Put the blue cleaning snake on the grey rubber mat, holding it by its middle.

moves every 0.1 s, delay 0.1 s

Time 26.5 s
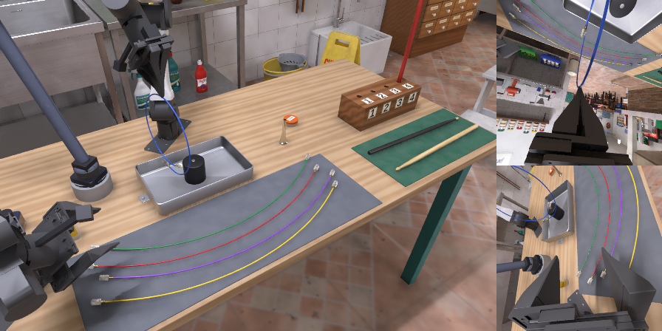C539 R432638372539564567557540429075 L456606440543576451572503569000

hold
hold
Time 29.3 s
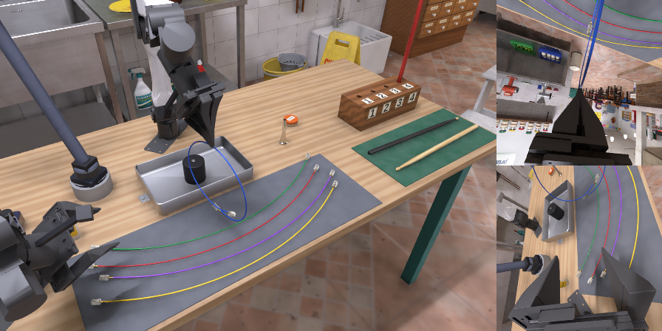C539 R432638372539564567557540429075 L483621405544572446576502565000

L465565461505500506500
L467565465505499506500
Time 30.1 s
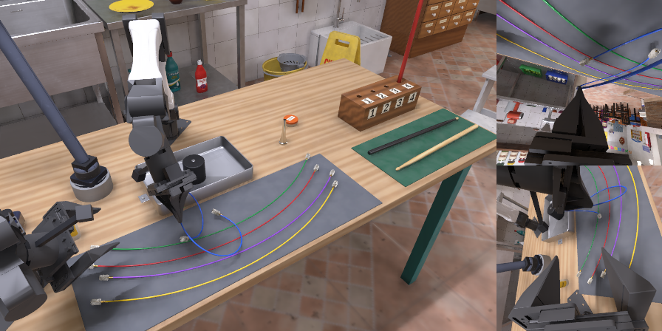C539 R432638372539564567557540429075 L464657388533583455578503562000

L493555487502498502500
L495545490
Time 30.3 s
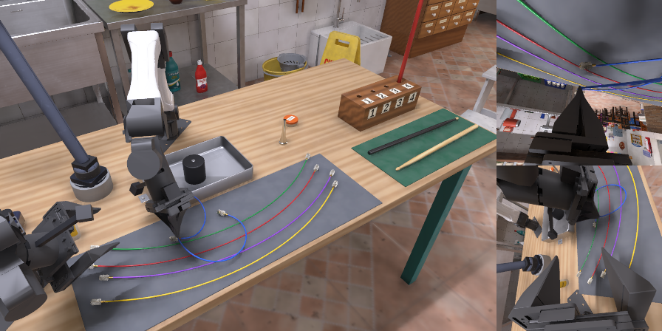C539 R432638372539564567557540429075 L463666386532585458578502563000

L497535491
L498527493
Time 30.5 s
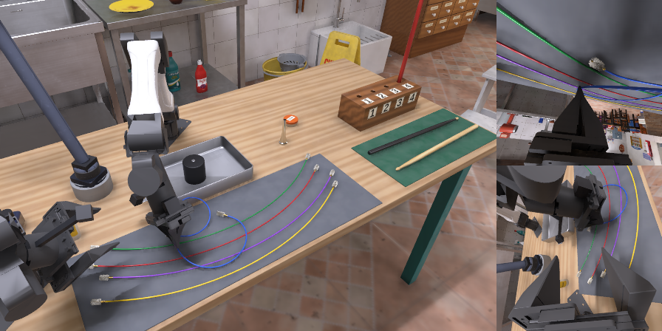C539 R432638372539564567557540429075 L462671385531586459577502563000

L498521495499499500500
L498517496
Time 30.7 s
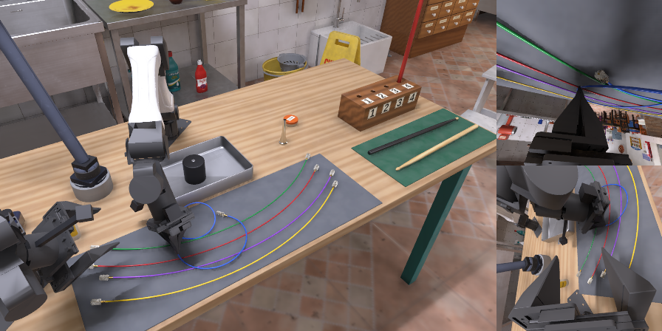C539 R432638372539564567557540429075 L462674384531585458577503563000

hold
L498517499
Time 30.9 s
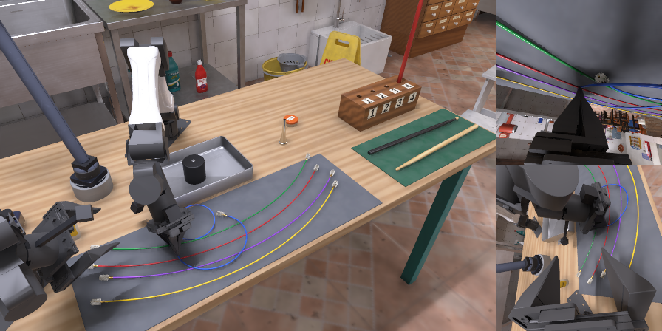C539 R432638372539564567557540429075 L462673383531585457577503563000

hold
hold
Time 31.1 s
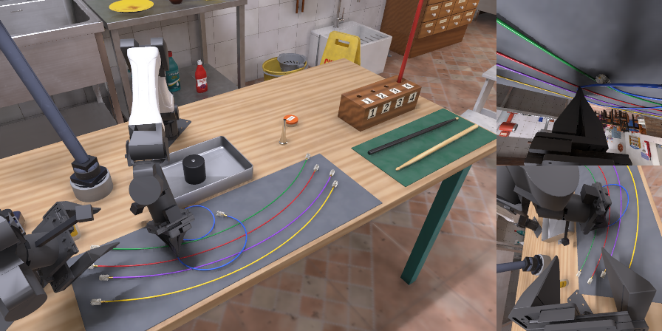C539 R432638372539564567557540429075 L462674383532584457577504564000

L498517502502500500513
hold
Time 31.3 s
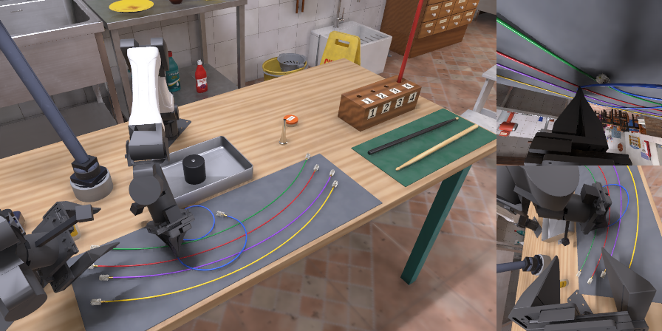C539 R432638372539564567557540429075 L462674383532584457577504564001

hold
hold
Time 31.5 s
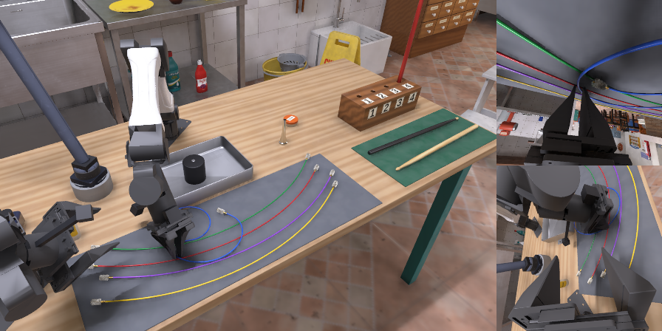C539 R432638372539564567557540429075 L462674383532584456577504564013

L497514504503500501504
L498504504
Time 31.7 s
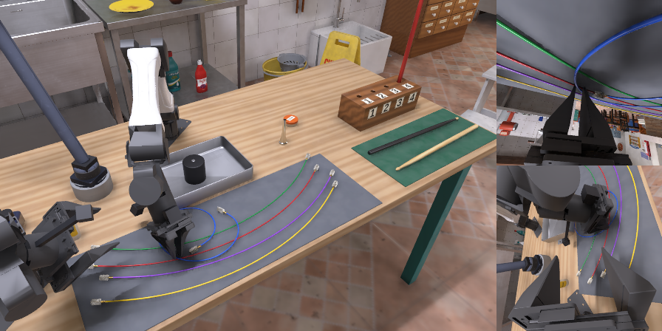C539 R432638372539564567557540429075 L463674383532584457577503564017

L497492504502500501513
L496476504
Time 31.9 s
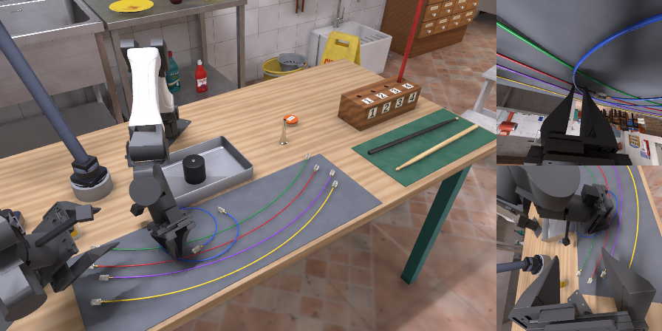C539 R432638372539564567557540429075 L463674384533584458577502564030

L492459502501501502512
L489440505
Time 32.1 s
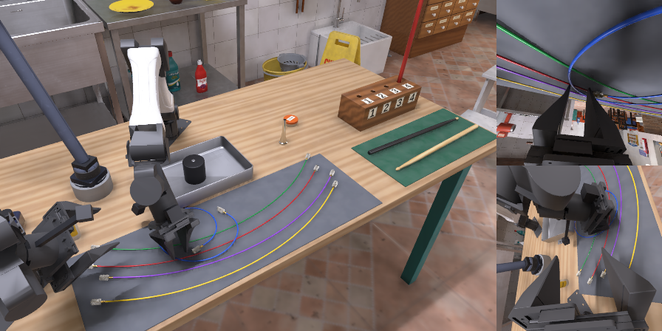C539 R432638372539564567557540429075 L463673384533585459577501564040

L487426508499501501508
L484420514498500501500
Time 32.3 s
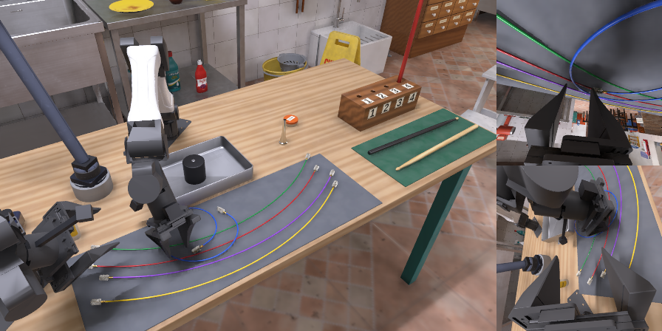C539 R432638372539564567557540429075 L463668384532586460577501564049

L482424519
L482440521
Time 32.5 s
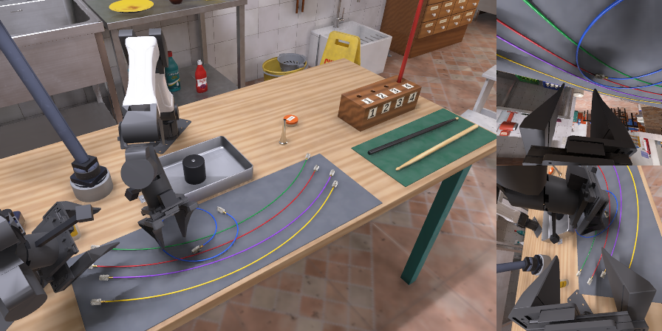C539 R432638372539564567557540429075 L461656385532585458577503564050

L485458522
L489476519
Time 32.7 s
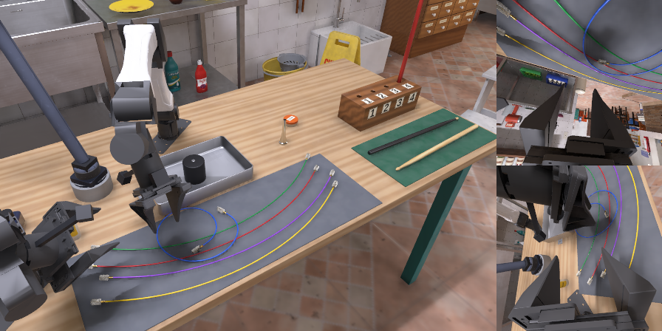C539 R432638372539564567557540429075 L458647386532584456577504563050

L494486515
hold
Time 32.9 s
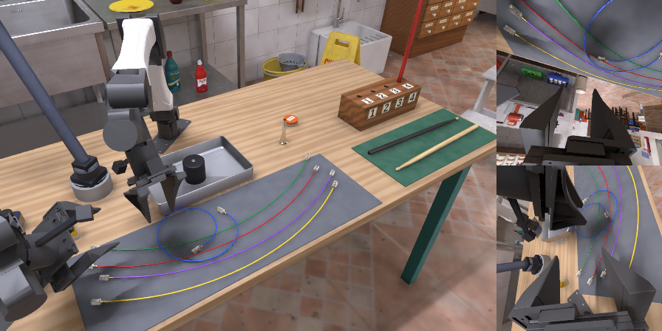C539 R432638372539564567557540429075 L457645389531585458577503563050

hold
L497494504501503501494
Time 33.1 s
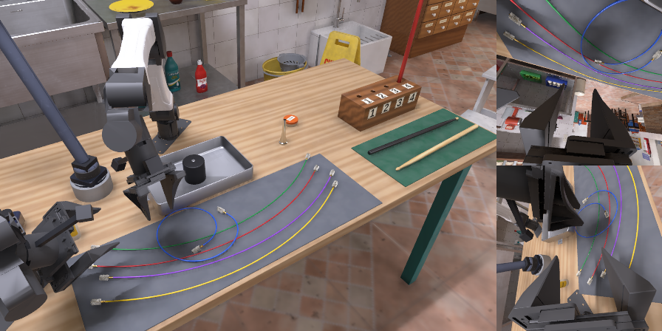C539 R432638372539564567557540429075 L457646390530586460577502563050

L494502504503507502485
L490515506507512504500
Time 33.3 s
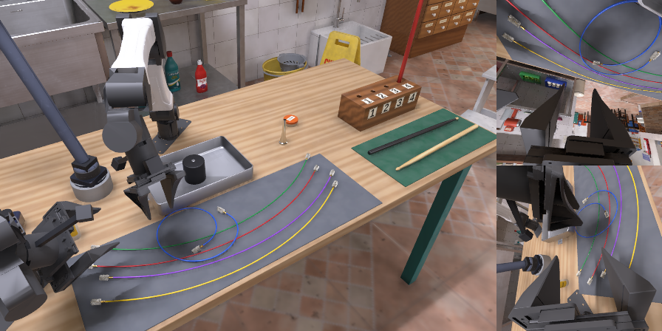C539 R432638372539564567557540429075 L456646391530587461578502563035

L486528508510517506493
L484542511514520508500
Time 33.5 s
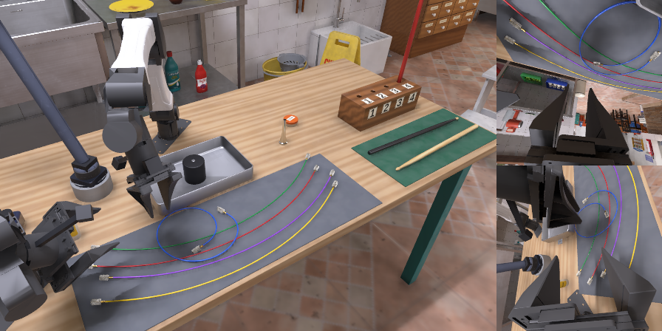C539 R432638372539564567557540429075 L455647391527588460581502559028

L483555514517521508500
L485564514516519508500
